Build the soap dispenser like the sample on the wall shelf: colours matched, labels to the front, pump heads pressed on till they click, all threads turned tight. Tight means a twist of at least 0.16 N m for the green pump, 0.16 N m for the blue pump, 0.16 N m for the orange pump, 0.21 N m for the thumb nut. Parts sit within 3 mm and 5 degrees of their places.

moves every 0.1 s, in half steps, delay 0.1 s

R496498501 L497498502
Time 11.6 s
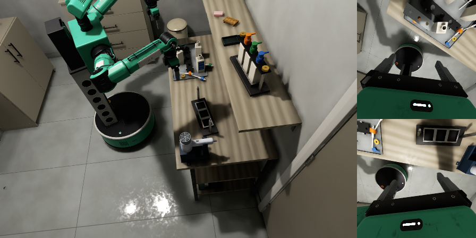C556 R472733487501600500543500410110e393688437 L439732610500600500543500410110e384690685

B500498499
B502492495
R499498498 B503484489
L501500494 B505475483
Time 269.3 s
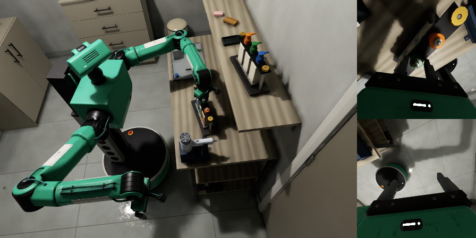C556 R447733307500600500489500401110e354688306 L513773462500600501434501425043e483724549

L500498503499392498500
L498498504500394497500
L498498504502392499500
L498498501500390500500e501490494
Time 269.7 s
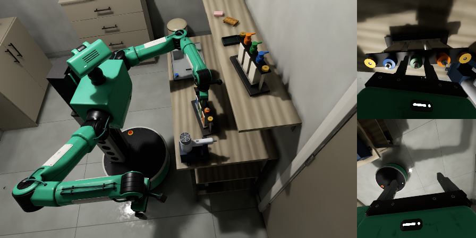C556 R447733307500600500489500401110e354688306 L514773463500600501510501400043e482723549

L498498501499392498500
L498498501500392497500
L498500504502390499500
L500498503500392500500
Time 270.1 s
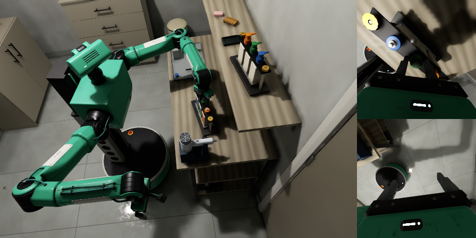C556 R447733307500600500489500401110e354688306 L514773462500600501580500440043e482721549

L498498501500392500500
L497498502502394499500
L497498502500394497500e499486498
L498498501500392497500
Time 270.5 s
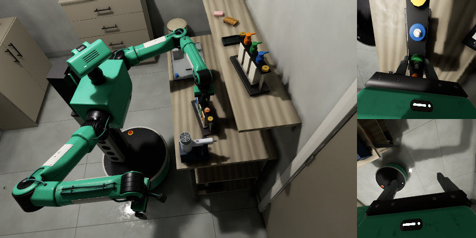C556 R447733307500600500489500401110e354688306 L514773463499600502598500518043e482721549

L500498503502392499500
L500498503500394500500
L497498502499392498500
L497498502500390497500
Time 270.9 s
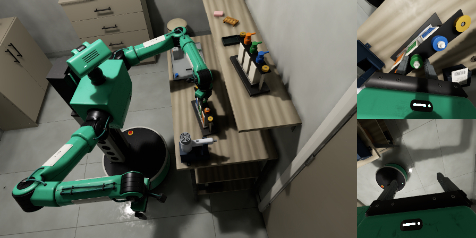C556 R447733307500600500489500401110e354688306 L514773462499600501554499584043e482718549

L500498503502392499500
L498498501502394499500
L498500501500392500500e499488496
L497500502500392500500
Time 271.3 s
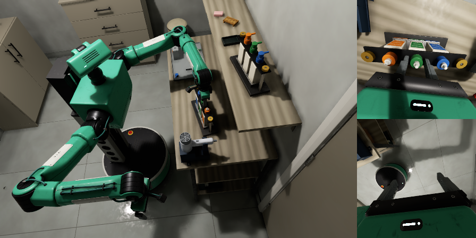C556 R447733307500600500489500401110e354688306 L514773462500600501475499597043e482717549

L498498504502392499500
L500496503502392499500
L498498501500392497500
L498500501500400497500
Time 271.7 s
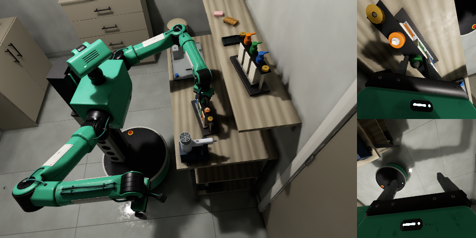C556 R447733307500600500489500401110e354688306 L514773463499600501412499548043e481714549

L500498503500440500500
L500498503500478500500
L497498502500496500500
L497498502500502500486
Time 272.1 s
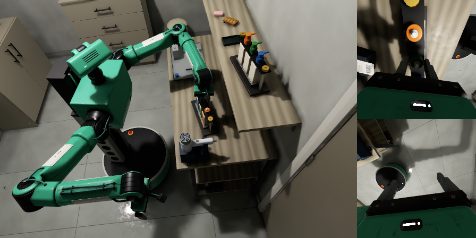C556 R447733307500600500489500401110e354688306 L514773462500600501400500501043e481713549

hold
hold
hold
L500498503500506500500
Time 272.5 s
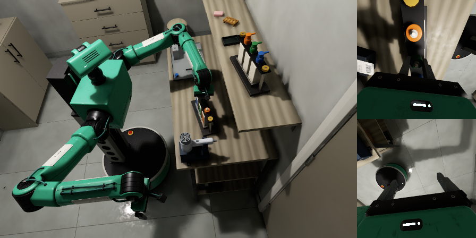C556 R447733307500600500489500401110e354688306 L514773462500600501400500501032e481713549

L500498503498544501500
L498500501498586501500
L497500502498606501500e502506499
L497500502498608501500
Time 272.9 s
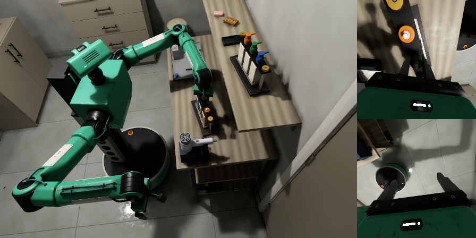C556 R447733307500600500489500401110e354688306 L514773463500600501406499534032e481714549

L497500502498610501500
L498500501500610503500
L498500501501608502500
L497500502500606500500
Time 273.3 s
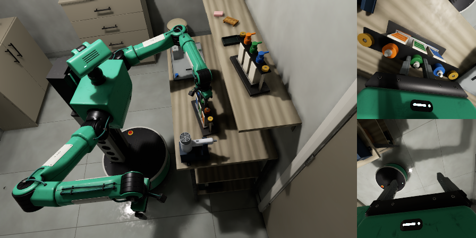C556 R447733307500600500489500401110e354688306 L514773463499600501462499592032e482716549

L497500502498608501500
L498500501500608503500e502506496
L498500501498608501500
L498500501498608501500
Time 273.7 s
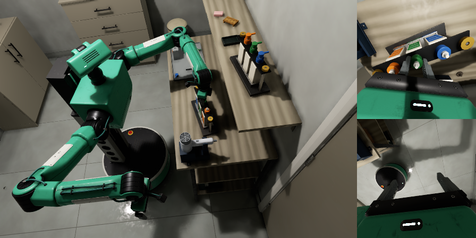C556 R447733307500600500489500401110e354688306 L514773463499600501541499591032e482718549

L498500501498608501500
L498500501498608501500
L498500501498606501500
L498500501500608503500e500502500
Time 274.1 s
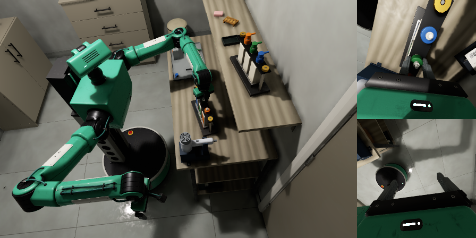C556 R447733307500600500489500401110e354688306 L514774463500600502595499532032e482720549

L497500502500608503500
L497500502500608503500
L497500502500608503500
L497500502500608503500
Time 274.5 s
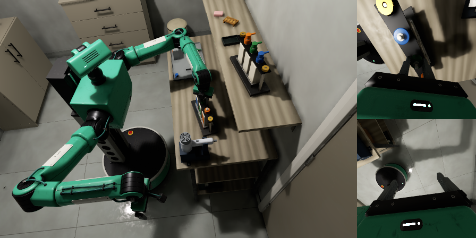C556 R447733307500600500489500401110e354688306 L514774463501600502588500452032e482721549

L498500501500606503500
L498500501500608503500
L498500501500610503500e503502493
L497500502500608503500
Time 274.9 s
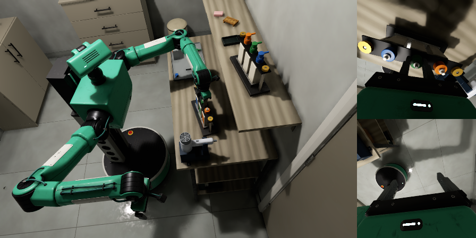C556 R447733307500600500489500401110e354688306 L514774463501600501525500403032e482724550

L498500501500608500500
L498500501500610500500
L498498501498610501500
L497498502498602501500
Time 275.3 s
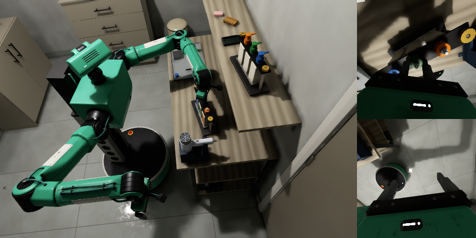C556 R447733307500600500489500401110e354688306 L514774463500600501446501416032e483724549

L497498502500560500500
L498498501500520500500
hold
hold
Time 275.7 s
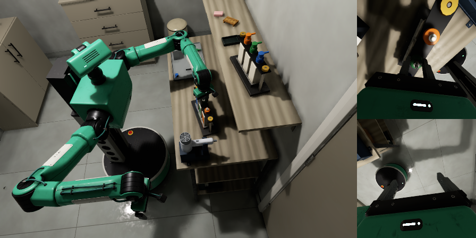C556 R447733307500600500489500401110e354688306 L514774463500600501413500451032e483725549

L498498501500500500511
hold
hold
hold
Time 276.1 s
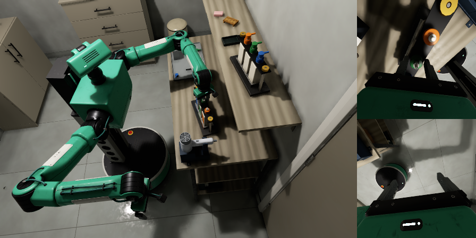C556 R447733307500600500489500401110e354688306 L514774462500600501413500451043e483725549

L497498502500494500500
L497498502500458500500
L498498501499420498500e500492497
L500500503499406498500
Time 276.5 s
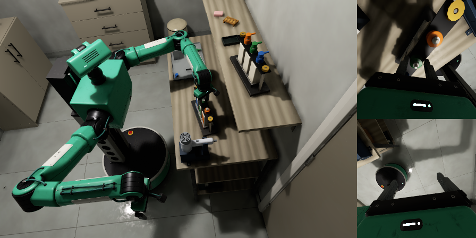C556 R447733307500600500489500401110e354688306 L514774462500600501426500433043e483725549

L498500504500404500500
L498500504500402500500
L498498501502402499500
L498498501502402499500
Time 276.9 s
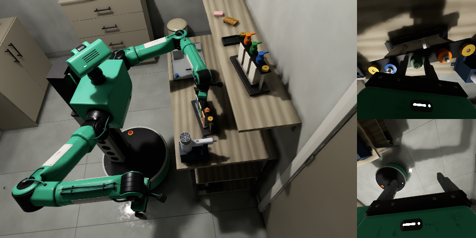C556 R447733307500600500489500401110e354688306 L514774463500600501490501400043e483724550

L498498501502402499500e499488498
L500498503499402498500
L500496503499402498500
L497498502500402500500
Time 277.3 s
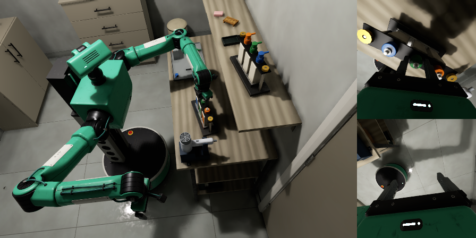C556 R447733307500600500489500401110e354689307 L514774462500600501560501420043e482722549

L497498502502400499500
L498498501502402499500
L498498501502410499500
L500498503499444498500
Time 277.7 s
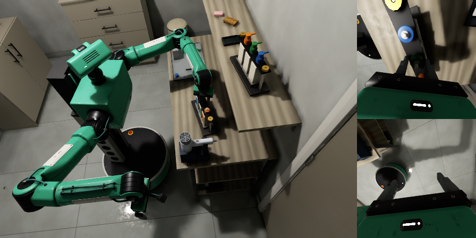C556 R447733307500600500489500401110e354688307 L514774462500600502598501483043e482721549

L498498504499480498500
hold
L498498501500500500495
hold
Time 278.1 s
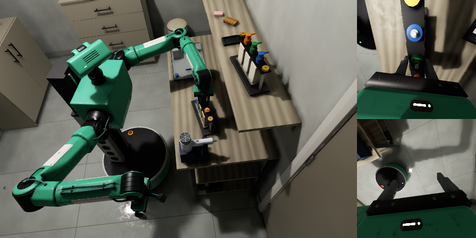C556 R447733307500600500489500401110e354688307 L514774463500600501600500499043e482721549

hold
L498500504500502500495
hold
L498498501500500500495
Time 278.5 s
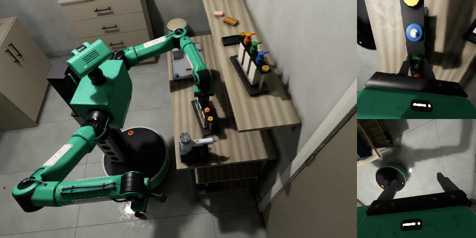C556 R447733307500600500489500401110e354688307 L514774462500600501600500499033e482721549

L498498501
hold
L498498501500506500500
L498498501500536500495
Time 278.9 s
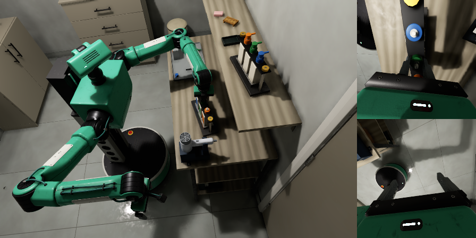C556 R447733307500600500489500401110e354688307 L514774463500600502600500498032e482721549

L498498501498570501500
L497498502498586501500
L497498502498588501500e500502503
L498498501498588501500
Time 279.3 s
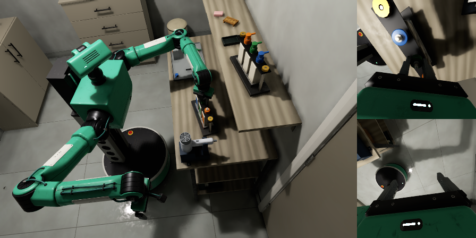C556 R447733307500600500489500401110e354689307 L514774463501600502586500448032e482722549

L498498501500586503500
L498498501500588503500
L498498501498590501500
L497498502498590501500
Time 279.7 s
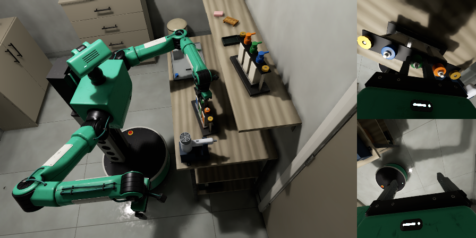C556 R447733307500600500489500401110e354688306 L514774463500600501536501407033e482723549

L497498502501584502505e500498497
L498498501500554500500
L498498501500520500500
hold
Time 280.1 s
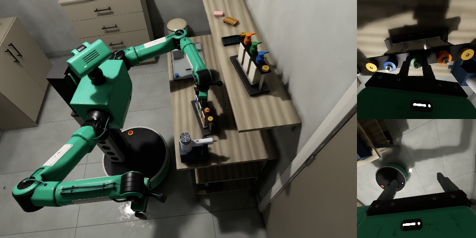C556 R447733307500600500489500401110e354688306 L514774463500600501489501401032e482723550

L498498501500502500505
hold
hold
L498498501500502500511
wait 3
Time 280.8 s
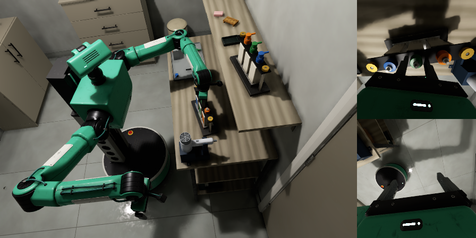C556 R447733307500600500489500401110e354688307 L514774462500600501488501401043e482723549

hold
hold
L500480503
L500458503
L497430502500494500500
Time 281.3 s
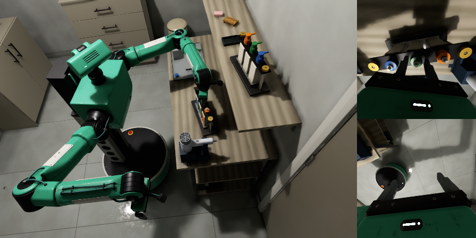C556 R447733307500600500489500401110e354688307 L514773462500600501488501401043e482723549

L497414509500486500500
L498432536500470500500
L497468566500456500500
L496500593500448500500
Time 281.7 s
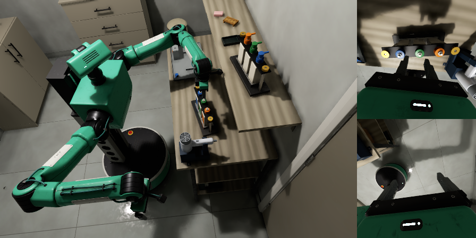C556 R447733306500600500489500401110e354688307 L513757467500600501505501400043e481715551

L497518607500442500500
L496526613500440500500
L495528611500440500500e450512586
L493526609500438500500
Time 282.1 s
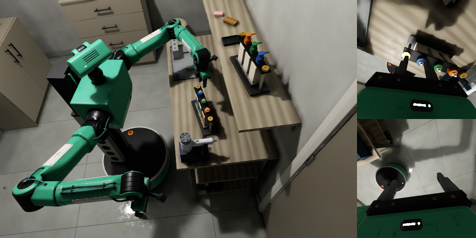C556 R447733307500600500489500401110e354688307 L513761490500600500547500412043e473718570

L495526611502438499500
L495526611502440499500
L496526610500440500497
L496526610500440500500
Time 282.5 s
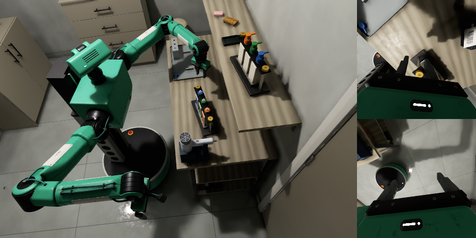C556 R447733307500600500489500401110e354688306 L512767515500600501582500443043e460721587

L496526610500440500500
L495526611500440500500e438508548
L496526610500440500500
L496526610500440500500
